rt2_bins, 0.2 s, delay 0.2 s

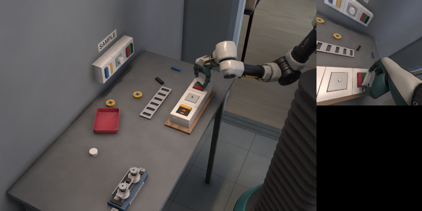R 381 -404 107, 0 0 -100, 24 -97 0, 28, tips 15 18 124, 15 77 126, 7 44 63, -10 43 56, -22 42 51. Base. Camera 919 647 1042, -23 -70 -68, -95 31 0

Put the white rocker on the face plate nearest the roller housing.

0 147 145 128 128 128 150 220 128 128 128 128 128 128 128 128 128 128 128 128 128 128 128 128 128 128
